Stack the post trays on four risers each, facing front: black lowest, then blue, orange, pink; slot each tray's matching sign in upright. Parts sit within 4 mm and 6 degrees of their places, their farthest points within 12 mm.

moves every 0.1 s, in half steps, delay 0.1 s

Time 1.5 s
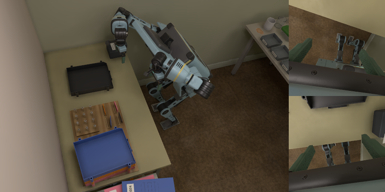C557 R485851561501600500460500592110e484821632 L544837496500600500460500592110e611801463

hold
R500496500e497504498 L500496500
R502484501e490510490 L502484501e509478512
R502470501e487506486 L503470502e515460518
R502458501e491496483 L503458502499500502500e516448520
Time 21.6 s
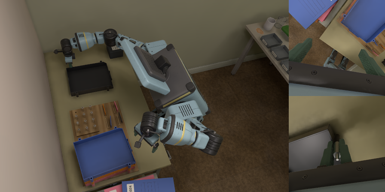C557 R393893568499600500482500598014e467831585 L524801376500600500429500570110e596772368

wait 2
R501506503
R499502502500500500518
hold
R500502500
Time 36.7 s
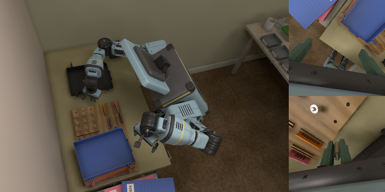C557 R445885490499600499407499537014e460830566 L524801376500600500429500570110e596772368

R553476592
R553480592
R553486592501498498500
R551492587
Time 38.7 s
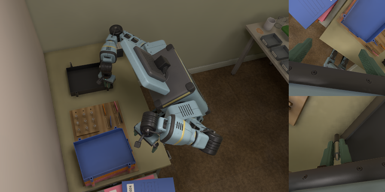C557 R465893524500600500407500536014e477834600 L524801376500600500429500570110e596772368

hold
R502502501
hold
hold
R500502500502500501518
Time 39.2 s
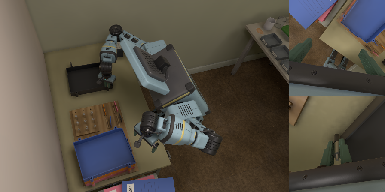C557 R465893524500600500407500535014e477834600 L524801376500600500429500570110e596773368

hold
R500502500500500500500
hold
R500498500
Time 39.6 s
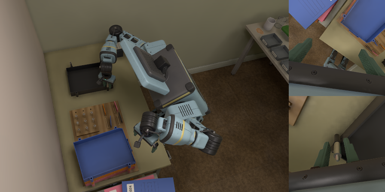C557 R465893524500600500407499535032e476834599 L524801376500600500429500570110e596773368

R500484500
R500468500
R500450500e500474500
R495440502e501468503
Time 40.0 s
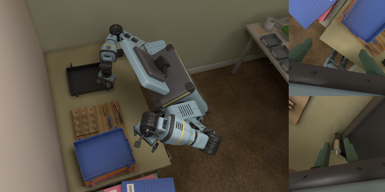C557 R465888524500600500407500536032e477833599 L524801376500600500429500570110e596773368

R478446505
R457460512
R432476520
R416490526
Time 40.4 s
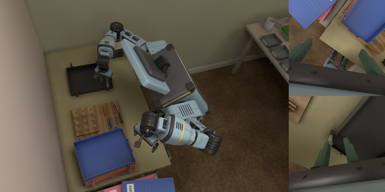C557 R459878526500600500407500535032e477828600 L524801376500600500429500570110e596772368

R412500526
R415502523
R435502519
R457502512
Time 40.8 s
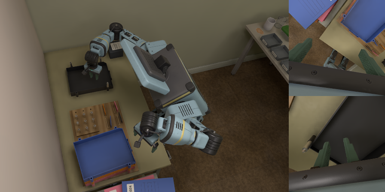C557 R440878531500600500407500536032e476828599 L524801376500600500429500570110e596772368

R480502506
hold
hold
hold
B501502501
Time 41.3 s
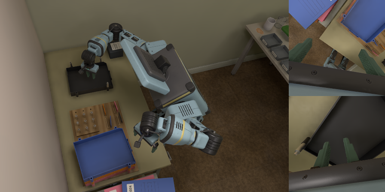C557 R436878532500600500406499535032e475828598 L524801376500600500429500570110e596772368

B503508504
B505516507
B506520509
B505517507
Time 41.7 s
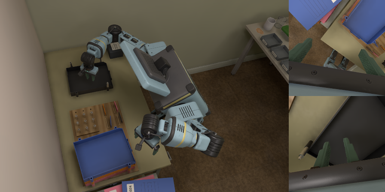C557 R436878526499600500406499534032e474828593 L526801371500600500428500569110e598772365

B502509504
hold
B500500500
B501501501
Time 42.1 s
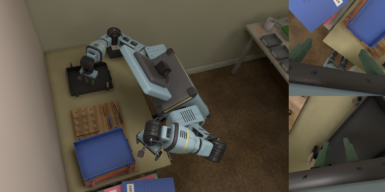C557 R436878521499600500406499533032e473828587 L528801367500600500427500568110e600772360

B501503501
B501504502
B501505502
B502506502
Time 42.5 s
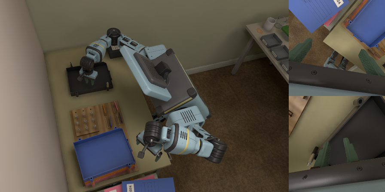C557 R436878518499600500406499533032e473828585 L528801365500600500427500568110e600772359

B502506503
B502507503
B502508503
B503508503
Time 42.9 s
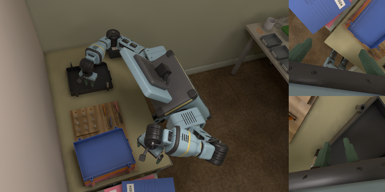C557 R436878514499600500405499532032e472828582 L529801362500600500426500567110e602772357

B503508504
B503509505
B503510505
B503510504
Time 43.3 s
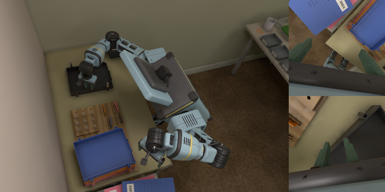C557 R435878509499600500405499531032e471828577 L531801357500600500425500566110e603772353

B503510504
B503510504
B503510505
B503510505
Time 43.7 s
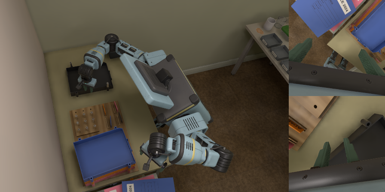C557 R435878502499600500404499530032e470828571 L533801352500600500424500565110e605772349

B503511505
B503511504
B503510504
B503509504
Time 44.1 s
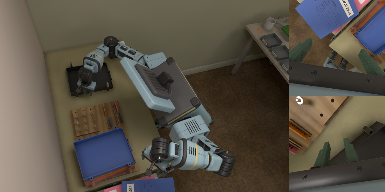C557 R436878495499600500404499528032e469828564 L535801347500600500423500564110e607772344

B503509504
B503509504
B503508504
B502507504
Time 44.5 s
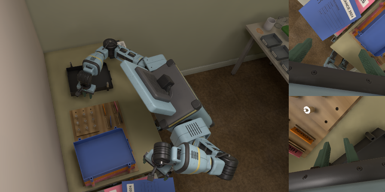C557 R436878489499600500404499527032e469828559 L537801342500600500423500563110e609772341

B502507503
B502507502
B502506502
B501505502
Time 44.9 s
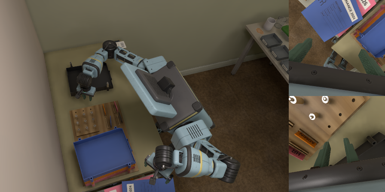C557 R436878485499600500404499526032e468828555 L538801339500600500422500563110e611772338

B501504502
hold
B501502501
hold
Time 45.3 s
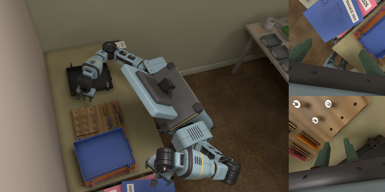C557 R436878483499600500403499526032e468828552 L539801337500600500422500562110e612772336

hold
hold
hold
hold
